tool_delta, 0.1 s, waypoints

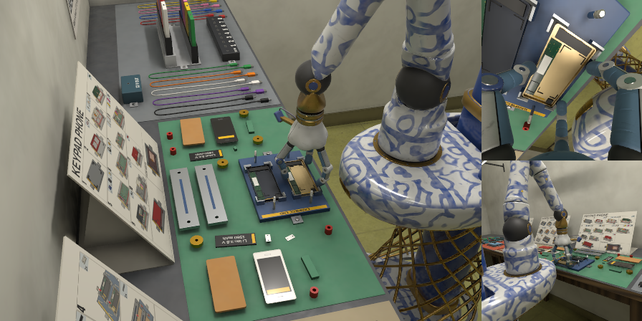R 146 734 895, 0 100 1, 97 -1 22, 77, tips 0 -47 146, 40 23 147, -40 23 146. Base. Camera 768, -1 62 79, 100 1 0

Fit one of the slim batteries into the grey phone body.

R500500499500500500504t500499500i502501500m498501500 B500500500
